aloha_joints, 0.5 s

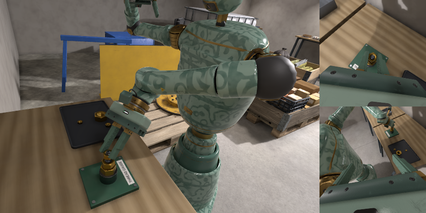R joints 77 71 -8 123 -78 113 -43, 301 -240 389, 13 77 -62, 98 -20 -4, 110. L joints 115 32 -117 102 -153 88 76, 623 203 109, 65 27 -71, 36 -93 -2, 23. Torso joints 292. Camera 763 568 476, -53 -69 -50, -83 54 13
[2.006, 0.552, -2.044, 1.785, -2.670, 1.538, 1.326, 0.21, 1.343, 1.240, -0.137, 2.142, -1.358, 1.966, -0.747, 1.00, 0.292]

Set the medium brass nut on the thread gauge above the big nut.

[2.002, 0.556, -2.043, 1.787, -2.675, 1.536, 1.327, 0.00, 1.346, 1.238, -0.138, 2.142, -1.359, 1.967, -0.745, 1.00, 0.292]
